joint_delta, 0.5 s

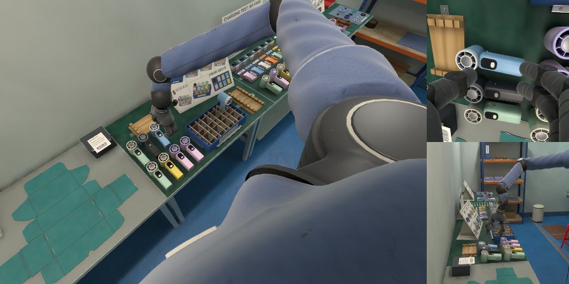R joints 80 48 -106 110 -59 -28 -39, 731 -256 943, 28 3 -96, -96 -10 -28, 56, tips 0 -40 176, 15 38 178, -15 38 178. Torso joints 917. Base. Camera 112 -54 1720, 42 -36 -83, -64 -77 0

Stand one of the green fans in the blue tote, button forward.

R511305519290364713539501t500500500i500499500m500499500 B500500500
